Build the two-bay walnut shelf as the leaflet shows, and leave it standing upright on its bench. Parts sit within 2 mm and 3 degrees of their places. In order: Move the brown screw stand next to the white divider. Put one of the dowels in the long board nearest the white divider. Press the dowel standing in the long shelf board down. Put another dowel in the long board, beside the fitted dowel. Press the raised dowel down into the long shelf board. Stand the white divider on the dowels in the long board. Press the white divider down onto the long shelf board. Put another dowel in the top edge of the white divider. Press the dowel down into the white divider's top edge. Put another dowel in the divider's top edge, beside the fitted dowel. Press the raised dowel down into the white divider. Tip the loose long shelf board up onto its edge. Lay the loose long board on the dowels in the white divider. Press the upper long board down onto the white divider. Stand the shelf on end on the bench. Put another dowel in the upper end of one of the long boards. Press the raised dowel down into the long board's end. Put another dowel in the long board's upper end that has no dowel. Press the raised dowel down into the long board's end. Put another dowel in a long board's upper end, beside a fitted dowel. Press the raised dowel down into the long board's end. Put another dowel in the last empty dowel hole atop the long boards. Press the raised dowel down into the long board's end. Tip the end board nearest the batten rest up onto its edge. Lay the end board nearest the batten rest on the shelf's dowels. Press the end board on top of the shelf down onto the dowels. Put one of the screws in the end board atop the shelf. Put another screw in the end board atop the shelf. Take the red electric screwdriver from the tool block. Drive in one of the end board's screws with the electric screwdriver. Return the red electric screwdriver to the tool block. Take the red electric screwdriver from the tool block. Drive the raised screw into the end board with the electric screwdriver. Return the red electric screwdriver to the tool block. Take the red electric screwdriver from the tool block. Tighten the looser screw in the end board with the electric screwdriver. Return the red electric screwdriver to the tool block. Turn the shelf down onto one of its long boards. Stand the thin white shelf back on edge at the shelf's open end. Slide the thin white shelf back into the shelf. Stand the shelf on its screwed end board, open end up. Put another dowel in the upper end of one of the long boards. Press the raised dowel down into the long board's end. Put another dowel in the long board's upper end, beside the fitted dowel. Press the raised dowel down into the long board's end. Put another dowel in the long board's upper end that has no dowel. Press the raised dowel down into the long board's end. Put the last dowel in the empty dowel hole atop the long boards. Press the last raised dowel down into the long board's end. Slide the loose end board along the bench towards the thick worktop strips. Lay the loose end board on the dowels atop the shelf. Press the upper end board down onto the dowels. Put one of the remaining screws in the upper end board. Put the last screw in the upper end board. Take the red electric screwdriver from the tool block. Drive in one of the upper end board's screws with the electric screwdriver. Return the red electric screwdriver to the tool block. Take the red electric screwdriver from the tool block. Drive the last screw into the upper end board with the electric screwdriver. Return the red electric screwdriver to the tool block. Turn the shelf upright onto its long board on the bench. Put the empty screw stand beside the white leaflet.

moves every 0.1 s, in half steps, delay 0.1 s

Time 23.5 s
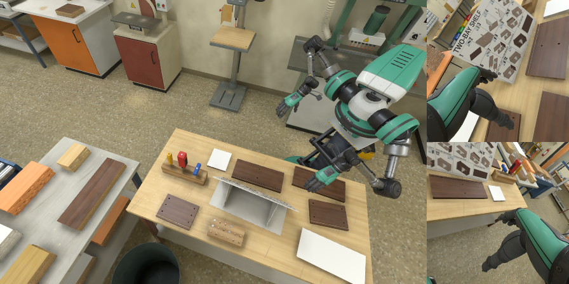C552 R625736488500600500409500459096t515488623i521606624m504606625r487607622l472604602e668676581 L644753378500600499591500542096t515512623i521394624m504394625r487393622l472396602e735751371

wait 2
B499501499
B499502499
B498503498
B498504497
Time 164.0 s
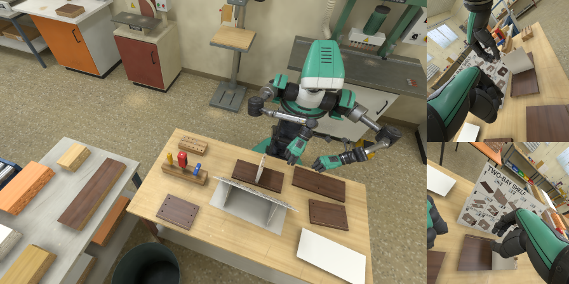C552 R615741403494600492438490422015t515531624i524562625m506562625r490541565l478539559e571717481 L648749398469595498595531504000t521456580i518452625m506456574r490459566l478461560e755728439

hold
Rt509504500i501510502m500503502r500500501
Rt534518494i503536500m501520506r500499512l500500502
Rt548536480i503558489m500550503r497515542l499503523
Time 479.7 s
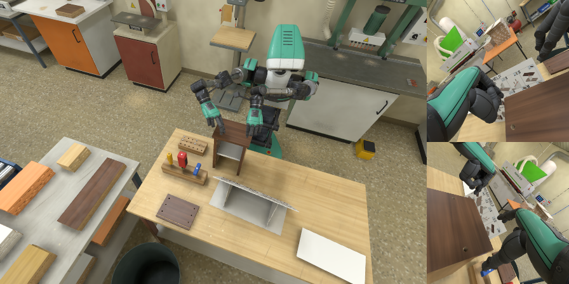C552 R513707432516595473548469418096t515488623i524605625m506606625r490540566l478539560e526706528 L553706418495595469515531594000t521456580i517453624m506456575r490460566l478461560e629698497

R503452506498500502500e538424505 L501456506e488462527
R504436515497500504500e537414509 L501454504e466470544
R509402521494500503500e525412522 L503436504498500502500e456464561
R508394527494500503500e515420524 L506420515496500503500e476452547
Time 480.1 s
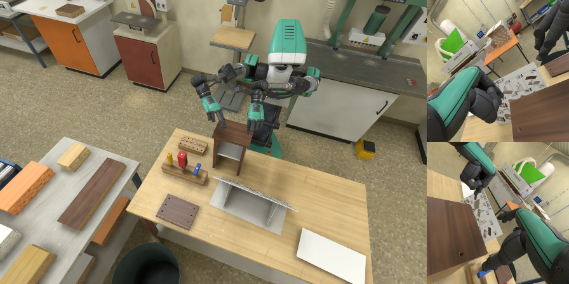C552 R514694435515595471549467419096t515488623i524605624m506606625r490540566l478539560e533689531 L554696419495595468516532593000t521456580i517453624m506456575r490460566l478461560e623690506

R507406525494500501500e511430522 L505416521494498501500e498442530
R507414521494500501500e509436521 L508414519494498501500e507440521
R508422517496500501500e508440519 L506422517496500501500e506442519
R508420517496500503500e508438519 L506418517496500501500e508440517
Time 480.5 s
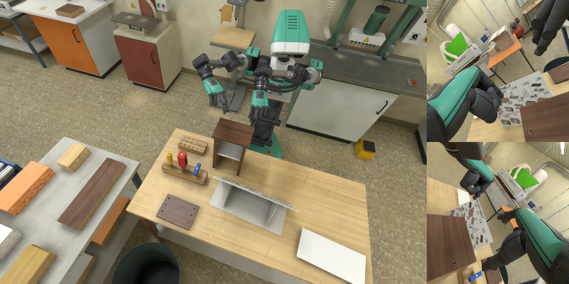C552 R516674440513593466549464420096t515488623i524605624m506606625r490540566l478539560e535674536 L555678423493593464515537592000t521456580i517453624m506456575r490460566l478461560e624677512

R506424517496500501500e508440517 L506424517496500501500e508442517
R506422519496500501500e508440517 L506422517496500501500e508442517
R506424519496498501500e506442517 L506424517496500501500e506444515
R506426517e506442515 L506426517e506444515
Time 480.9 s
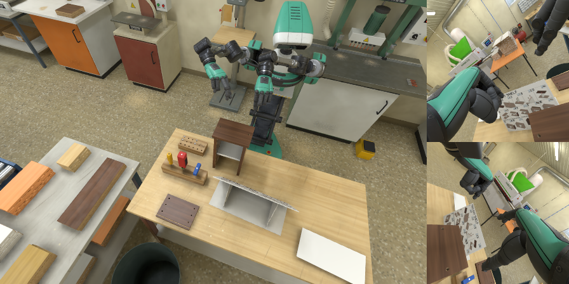C552 R517657444512592463549462422096t515488623i524605624m506606625r490540566l478539560e536661540 L557661427492592461515540590000t521456580i517453624m506456575r490460566l478461560e625664515

R506430515498500502500e506444515 L506428515498498502500e506446515
R504430513498500502500e506444513 L504430513496498501500e504446513
R505434511e504446513 L503434510e504448513
R503446510498498500500e503452510 L503446510498500500500e500452512
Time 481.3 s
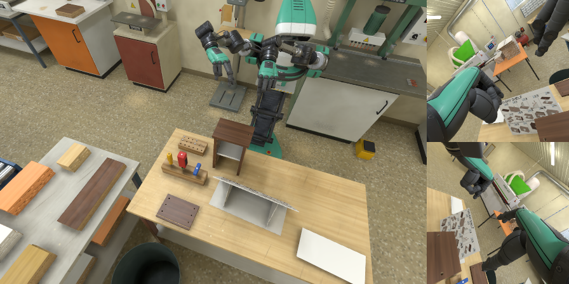C552 R518642447511591460549460423096t515488623i524605624m506606625r490540566l478539560e537649543 L558646430491590458514543589000t521456580i517453624m506456575r490460566l478461560e626652518

R501462506e497466506 L501462506e496464512
R500480502500500500500 L500480502e497482508
hold
hold
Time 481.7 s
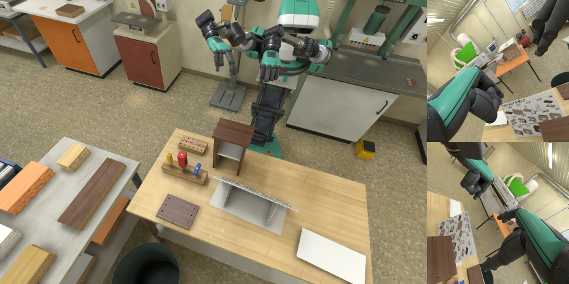C552 R519635448511591459550460423096t515488623i524605624m506606625r490540566l478539560e537645544 L558639431491590457514544589000t521456580i517453624m506456575r490460566l478461560e626647520

hold
hold
hold
hold
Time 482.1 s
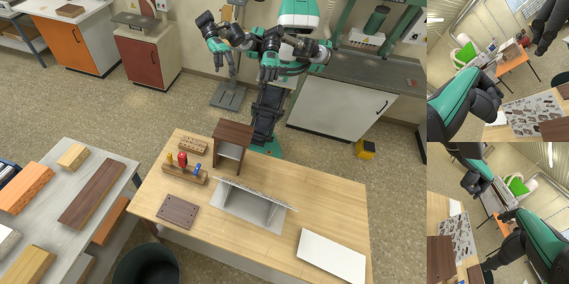C552 R519636448511591460550460423096t515488623i524605624m506606625r490540566l478539560e537645544 L558639431491590458514543589000t521456580i517453624m506456575r490460566l478461560e626647520

hold
hold
R500498500 L500498500
hold
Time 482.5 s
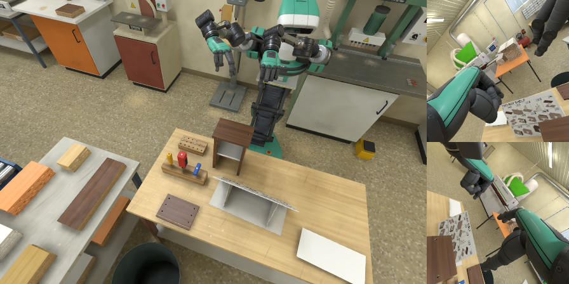C552 R519636448511591459550460423096t515488623i524605624m506606625r490540566l478539560e537645544 L558639431491590457514543589000t521456580i517453624m506456575r490460566l478461560e626647519

hold
hold
hold
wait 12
R494512503500502500500t500506502i500498501m500498500e460548497
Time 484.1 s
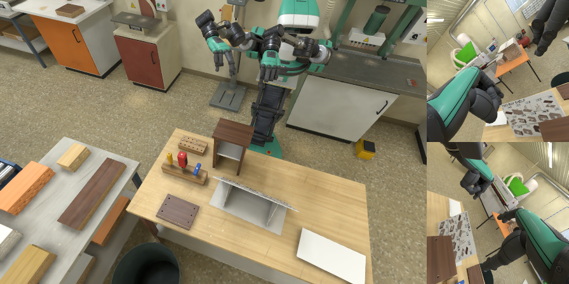C552 R519635448511591459550460423096t515488623i524605624m506606625r490540566l478539560e537644544 L558639431491590457514544589000t521456580i517453624m506456575r490460566l478461560e626647519

R489526507502504500500t500513502i500492501m500493500 Le498502502
R483536510504506501500t500516501i500488501m500488500
R480546512504508499500i500488500m500488500
R471572518506514497500t499509499i500490499m500488500
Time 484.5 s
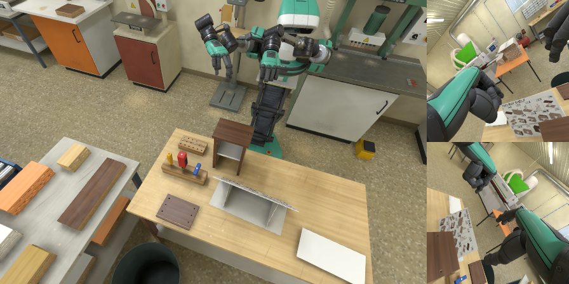C552 R515643450509592461546462420075t516504625i524593626m506595625r490540566l478539560e525660544 L558639431491590457514543589000t521456580i517453624m506456575r490460566l478461560e626647520

R464594526508518497500t499510500i500490500m500488500
R460604527510518497500t500514500i500488500m500488500
R458604527510518497500t500513500i500488500m500488500e453576548
R458604527510520497500t500510500i500488500m500488500e459566553
